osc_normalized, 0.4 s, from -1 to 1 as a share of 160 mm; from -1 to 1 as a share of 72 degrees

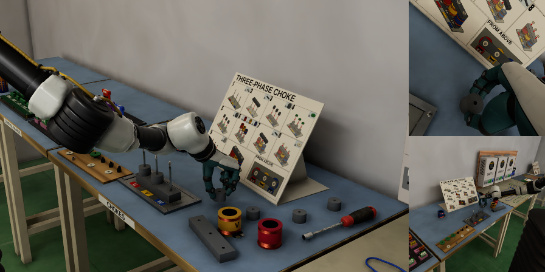R 338 -643 41, 0 0 -100, 75 -66 0, 26, tips 15 27 124, 23 69 125, 6 67 125, -10 41 57, -21 41 52. Base. Camera -879 -887 663, 91 21 -35, 22 -98 -1

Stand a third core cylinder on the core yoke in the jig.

[0.072, 0.334, 0.332, 0.027, 0.028, -0.158, 0.78, 0.006, 0.022, -0.007, -0.001, -0.010, -0.005, 0.000, -0.007, 0.003, 0.002, 0.005, -0.006, -0.003, 0.008, -0.007, 0.000, 0.000, 0.000]
